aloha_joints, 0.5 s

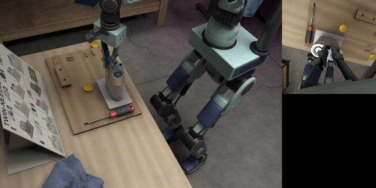R joints -31 37 -56 97 34 65 124, 525 -69 990, 0 1 -100, 37 -93 -1, 15. Torso joints 344. Camera 959 657 1851, -41 -49 -77, -83 55 9
[-0.547, 0.645, -0.970, 1.686, 0.586, 1.133, 2.169, 0.11, 0.344]

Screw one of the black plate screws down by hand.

[-0.541, 0.617, -0.957, 1.680, 0.553, 1.144, 2.087, 0.11, 0.344]
